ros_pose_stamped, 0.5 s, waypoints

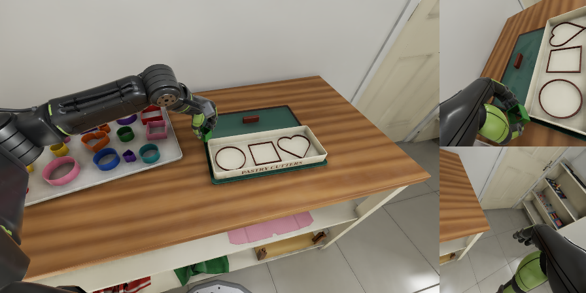R 329 -484 270, 1 0 -100, 87 -49 1, 96, tips 15 -12 123, 21 106 124, 4 106 125, -13 107 122, -28 104 102. L 519 132 97, -1 0 -100, -90 43 1, 25, tips 15 -25 124, 23 -66 125, 7 -66 125, -10 -42 56, -22 -42 51. Base. Head 10 48. Camera 98 12 515, 66 12 -75, 17 -98 0
right_pose: {position: {x: 0.3291, y: -0.4838, z: 0.2698}, orientation: {x: 0.862, y: 0.507, z: 0.003, w: 0.002}}
right_gripper: {position: 0.0960}
right_thumb: {thumb_x: 0.0149, thumb_y: -0.0120, thumb_z: 0.1231}
right_index: {index_x: 0.0211, index_y: 0.1057, index_z: 0.1242}
right_middle: {middle_x: 0.0040, middle_y: 0.1063, middle_z: 0.1253}
right_ring: {ring_x: -0.0125, ring_y: 0.1067, ring_z: 0.1216}
right_little: {little_x: -0.0281, little_y: 0.1044, little_z: 0.1022}
left_pose: {position: {x: 0.5187, y: 0.1317, z: 0.0974}, orientation: {x: 0.536, y: -0.844, z: -0.003, w: 0.002}}
left_gripper: {position: 0.0255}
left_thumb: {thumb_x: 0.0151, thumb_y: -0.0255, thumb_z: 0.1242}
left_index: {index_x: 0.0233, index_y: -0.0658, index_z: 0.1251}
left_middle: {middle_x: 0.0066, middle_y: -0.0660, middle_z: 0.1250}
left_ring: {ring_x: -0.0099, ring_y: -0.0422, ring_z: 0.0560}
left_little: {little_x: -0.0220, little_y: -0.0422, little_z: 0.0508}
base: {forward: 0.0000, left: 0.0000, turn_left: 0.000}
head: {pan: 0.174, tilt: 0.842}

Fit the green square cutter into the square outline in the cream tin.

right_pose: {position: {x: 0.3293, y: -0.4841, z: 0.2696}, orientation: {x: 0.862, y: 0.507, z: 0.004, w: 0.002}}
left_pose: {position: {x: 0.5340, y: -0.0147, z: 0.0972}, orientation: {x: 0.262, y: -0.965, z: 0.002, w: 0.004}}
left_gripper: {position: 0.0107}
left_thumb: {thumb_x: 0.0161, thumb_y: -0.0383, thumb_z: 0.1211}
left_index: {index_x: 0.0225, index_y: -0.0593, index_z: 0.1233}
left_middle: {middle_x: 0.0062, middle_y: -0.0594, middle_z: 0.1223}
left_ring: {ring_x: -0.0104, ring_y: -0.0417, ring_z: 0.0567}
left_little: {little_x: -0.0214, little_y: -0.0414, little_z: 0.0514}
